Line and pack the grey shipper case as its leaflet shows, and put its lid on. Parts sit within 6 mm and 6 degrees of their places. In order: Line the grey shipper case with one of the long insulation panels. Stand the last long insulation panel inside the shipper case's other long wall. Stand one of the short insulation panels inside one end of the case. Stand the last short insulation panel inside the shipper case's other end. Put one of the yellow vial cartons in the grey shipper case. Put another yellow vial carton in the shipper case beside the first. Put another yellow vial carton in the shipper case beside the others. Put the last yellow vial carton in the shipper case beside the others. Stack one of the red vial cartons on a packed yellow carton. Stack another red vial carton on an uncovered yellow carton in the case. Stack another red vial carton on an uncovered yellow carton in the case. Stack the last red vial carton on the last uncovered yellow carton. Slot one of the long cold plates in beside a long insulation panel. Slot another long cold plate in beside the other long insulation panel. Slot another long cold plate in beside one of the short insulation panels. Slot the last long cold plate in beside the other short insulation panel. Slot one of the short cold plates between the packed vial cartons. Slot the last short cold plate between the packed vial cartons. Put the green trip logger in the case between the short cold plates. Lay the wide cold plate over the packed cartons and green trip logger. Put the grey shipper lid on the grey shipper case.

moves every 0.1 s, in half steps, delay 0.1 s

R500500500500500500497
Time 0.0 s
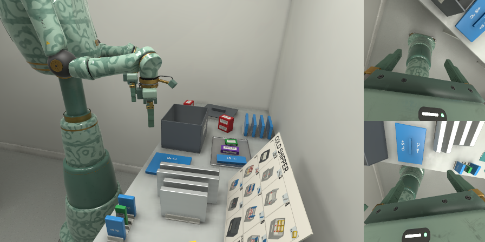C526 R471591436500600500516500401110e399540436 L440596513500600500517500401110e379540552

R501496504500492500500 L494502518
R502488508500480500497 L484506545
R503482512500470500500 L473510570
R501478514500466500496 L468512585
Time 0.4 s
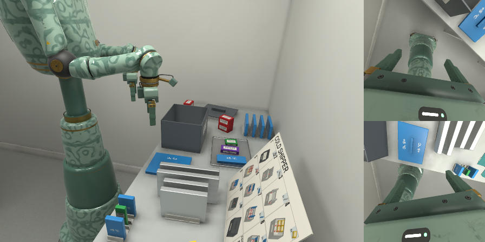C526 R472589438500600500528500404104e399540436 L437597521501600500517500401110e375541558

R502478516500462500500 L466514594
R504480516500462500497 L466514594e460496575
R505478513500460500500 L466514594e460490577
R505478515500462500496 L466514594500500502500e462486574
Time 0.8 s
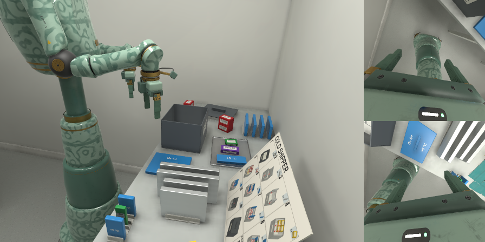C526 R472585441500600500554499416097e401539434 L430600540501600500516500401110e366540574

R504478516500462500500 L466514594
R504478516500462500497 L466514594
R503478514500460500500 L466514594
R503480514500462500496 L465514592
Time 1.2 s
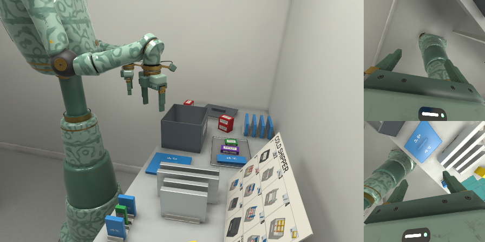C526 R473580444501600500575499434090e403539433 L423603560500600500516500401110e357535588

R503480514500462500500 L470510583
R504478516500462502496 L476508565
R504478516500462502500 L485506542
R505480515500462500497 L494502518
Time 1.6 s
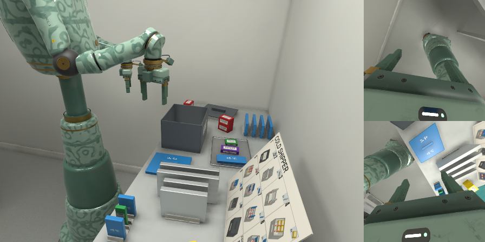C526 R474576448500600500591500458082e405538433 L418605574500600500516500401110e352530597

R505480513500460500500
R503478514500460500496
R503478514500462500500
R504478516500462500497
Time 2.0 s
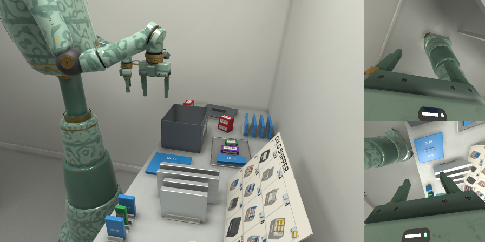C526 R475571451500600499599500485075e408537432 L418605574500600500516500401110e352530598

R504478516500462500500
R504478516500462500496
R505480513500462500500e519492485
R505478513500460500497e527484463
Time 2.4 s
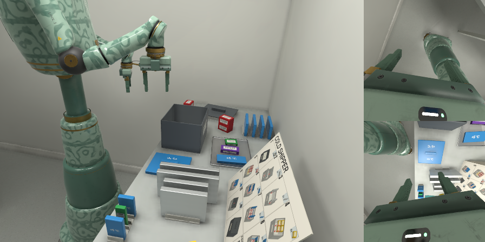C526 R476567454500600499599500513068e411536432 L418605575500600500516500401110e352530598

R503478514500460500500e533478447
R503478514502462502496e535474447
R503480514502462502500e538470450
R504478516500462500497e539466454
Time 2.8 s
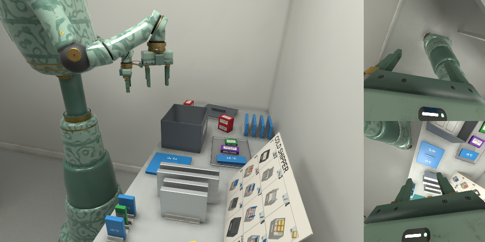C526 R477562457500600500591500541061e418531421 L418605574500600500516500401110e352530598

R504478516500462500500e538466459
R504478516502462502496e537464465
R504478516502462502500e536464469
R503478514500462500496e537462473
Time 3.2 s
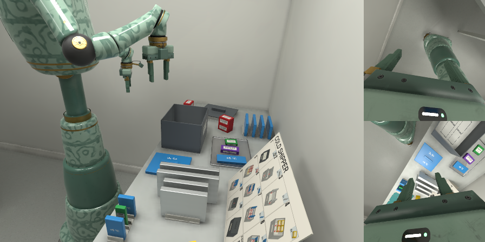C526 R478558460500600500576500565054e426523413 L418605574500600500516500401110e352530598

R503478514500462500500e531470483
R504478516502460500497e525476492
R504478516502460500500e520482499
R504478516500462500496e521482501
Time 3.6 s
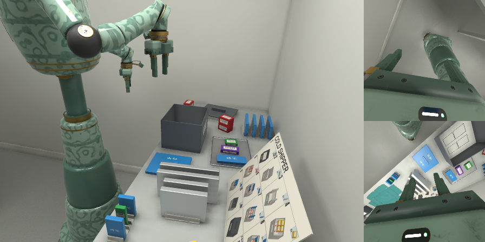C526 R478554463501600500554500584047e432518411 L418605574500600500516500401110e352530598

R504478516500462502500e523480503
R504478516500462502497e524474499
R504478516500460500500e524474497
R505478513500462500496e519482502
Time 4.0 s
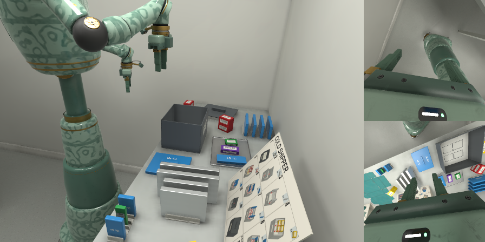C526 R479549467500600499528500596040e437513411 L418605574500600500516500401110e352530598

R503478514500462500500
R504478516502462500500e517482504
R503480514502466500500e518478500
R502484510500472500500
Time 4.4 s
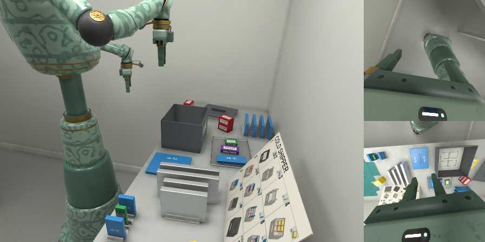C526 R480545470500600500502500600036e441509412 L418605574500600500516500401110e352530598

R501490506500482500500
R501496504500492500497
R498498500500498500497
hold
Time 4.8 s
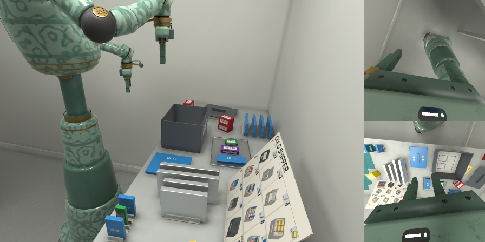C526 R480544471500600500493500600033e442508413 L418605574500600500516500401110e352530598

hold
R500500500
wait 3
B502502498
B506505492
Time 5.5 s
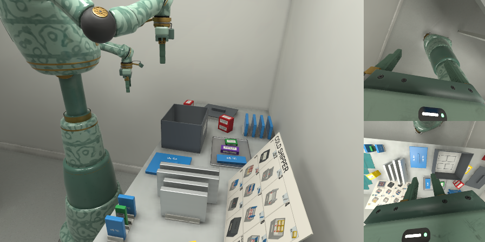C526 R480543470500600500493500600033e442508413 L418605574500600500516500401110e353530598

B512510484
B518516477
B523520471
B527522467
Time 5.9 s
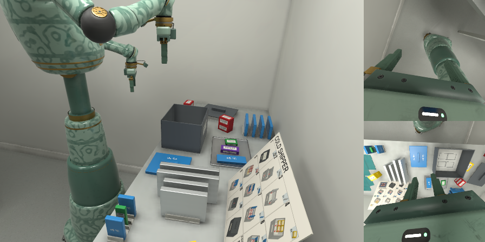C526 R484543470501600500500500600033e442508415 L428605578500600501510501400110e365530606

B529524465
B529525464
B527523465
B525521469
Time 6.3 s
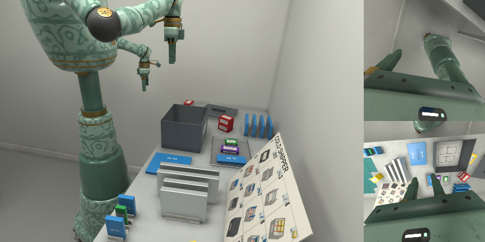C526 R492544471500600500510500600033e444508420 L447605584500600500500500400110e386530617

B521517474
B515513481
B509508488
hold
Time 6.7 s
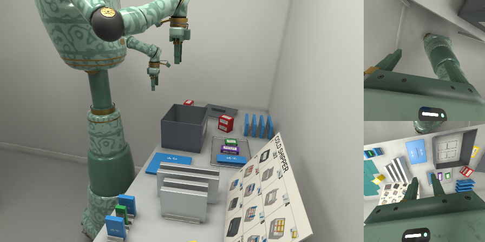C526 R496544470500600500516500599033e445508422 L458605586500600500494500400110e399530623

hold
hold
hold
hold
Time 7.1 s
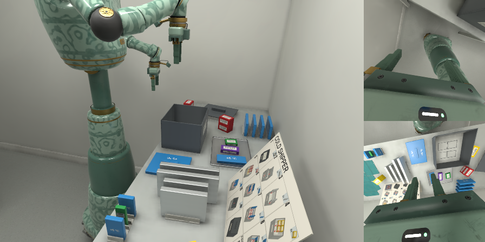C526 R495543470500600500516500599033e445508422 L457605585500600500494500400110e399530623

hold
R500502500 L500502500
R497508499e505496491 L497508499e500508500
R497516499e506496486 L497516499e501516502
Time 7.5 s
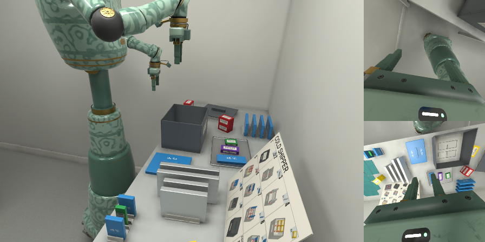C526 R495544470500600500516500599033e445508422 L458606585500600500494500400110e399530623

R499522498e508504485 L500524500e501526502
R501530502e507514488 L501530502e501532502
R500538500e506522488 L500538500e501540502
R500546500e505528491 L498546501e501544502
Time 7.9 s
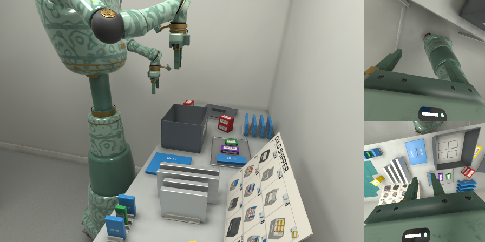C526 R495551470500600500516500599033e446511419 L458613586500600500494500400110e399537623

R500550500e503534492 L499552498e502546499
R499554498e502536495 L500554500e503546496
R499548498e502534495 L500548500e502544499
R500542500e502534495 L500542500e501542502
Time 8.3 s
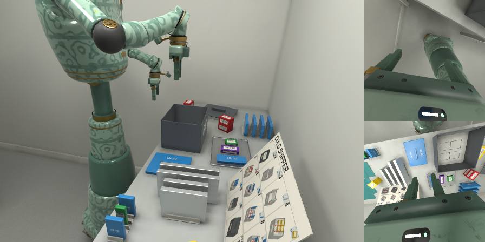C526 R495562470500600500516500599033e447518418 L458623585500600500494500400110e400546623

R498540501e503534496 L500540500e501542502
R498542501e503534496 L500542500e500542500
R500540500e503534496 L498540501e500542500
R500542500e503536496 L500540500e500542500
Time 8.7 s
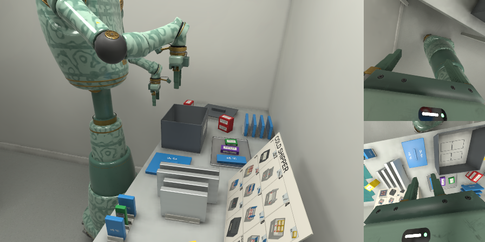C526 R495571470500600500516500599033e447525417 L458632585500600500494500400110e400555623

R500542500e503536496 L500540500e501542502
R500542500e503536496 L500544500e501542502
R500540500e503536496 L498542501e501542502
R497544499e503538496 L498544501e500544500
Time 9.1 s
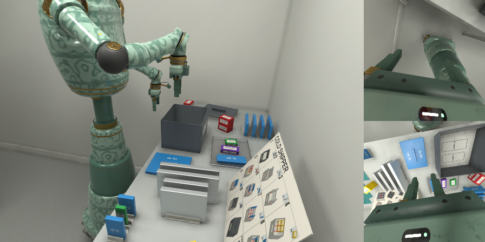C526 R495580470500600500516500599033e448533416 L458642586500600500494500400110e400564623

R498542501e503536496 L500542500e500542500
R500542500e504536498 L499542498e502542499
R500540500e504536498 L499540498e501542502
R500542500e503538496 L500542500e501542502
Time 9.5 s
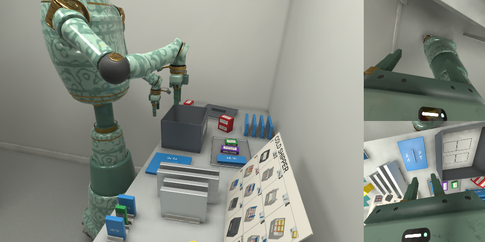C526 R495589470500600500516500599033e449541415 L458650585500600500494500400110e400573623

R498542501e503538496 L500542500e501542502
R500542500e503538496 L500542500e500542500
R500540500e503536496 L500540500e501542502
R500542500e504538498 L498542501e501542502
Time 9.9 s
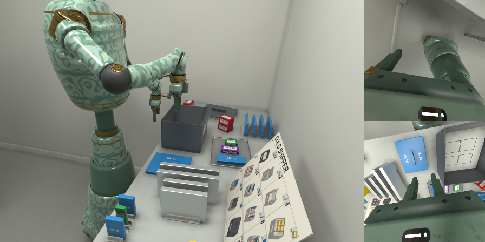C526 R495598470500600500516500599033e449549415 L458659585500600500494500400110e400582623

R498542501e503538496 L498542501e501542502
R497544499e505538496 L498544501e503544501
R499544498e505538496 L500544500e503544501
R500542500e505538497 L500542500e503544501
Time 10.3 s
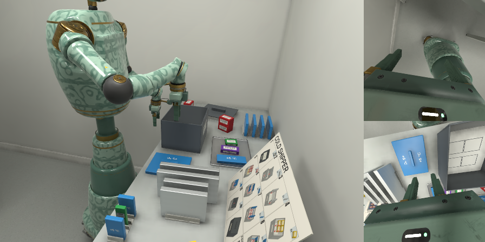C526 R495607470500600500516500599033e450557414 L458669586500600500493500400110e401591624

R500544500e505540497 L500544500e503544501
R500542500e505538497 L500542500e503544501
R500542500e505538497 L500542500e503542501
R498542501e507538497 L500542500e503542501
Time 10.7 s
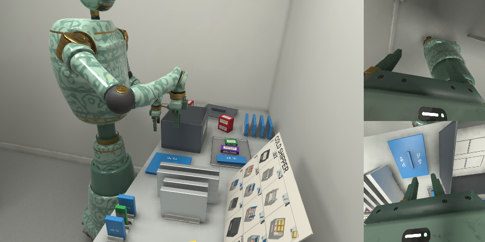C526 R495616470500600500516500599033e451565413 L458678586500600500494500400110e401600624

R498540501e506536495 L499540498e501542502
R500536500e508532494 L500536500e502540504
R502528499e510528493 L498530501e501538506
R499520498e506518495 L498520501e500526504
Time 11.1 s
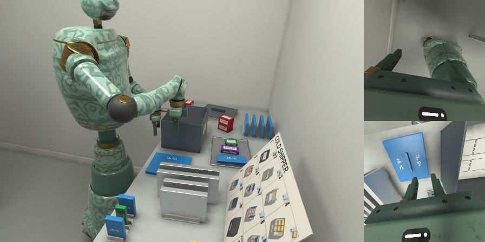C526 R496624470500600500516500599033e453572412 L458686585500600500494500400110e401609625

R497512499e505508496 L500512500e501514502
Re502498499
hold
hold
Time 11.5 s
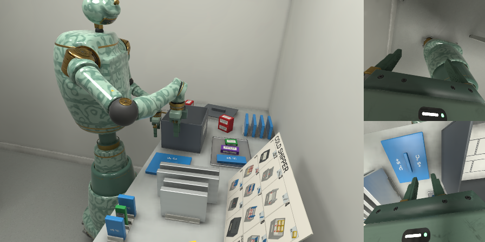C526 R495625470501600500516500599033e453572411 L458687585500600500494500400110e401610625

hold
hold
R508496470
R516492437
R522488412
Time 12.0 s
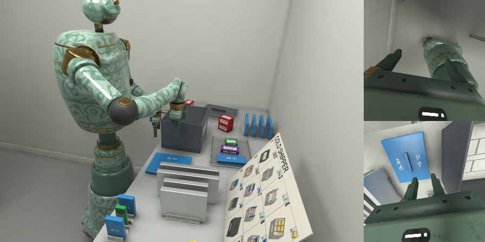C526 R496625466500600500516500599033e451571408 L458687586500600500494500400110e401610625

R525486401
R525486397
R525486397
R525486397
